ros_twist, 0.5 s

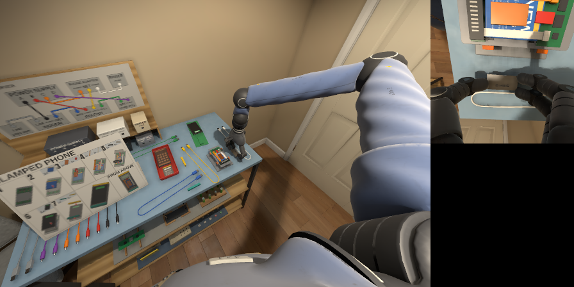R 666 -289 28, 2 -1 -100, 96 27 2, 49, tips 0 -36 161, 15 36 163, -15 35 163. Base. Head -15 45. Camera 135 -27 694, 68 -17 -71, -25 -97 0

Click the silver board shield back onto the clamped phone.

twist: {linear: {x: 0.000, y: 0.002, z: 0.018}, angular: {x: 0.01, y: 0.00, z: 0.00}}
gripper: {position: 0.034}
thumb: {thumb_x: 0.000, thumb_y: 0.004, thumb_z: 0.000}
index: {index_x: 0.000, index_y: -0.004, index_z: 0.000}
middle: {middle_x: 0.000, middle_y: -0.002, middle_z: 0.000}
cmd_vel: {linear: {x: 0.000, y: 0.000}, angular: {z: 0.000}}
head: {pan: 0.00, tilt: 0.00}
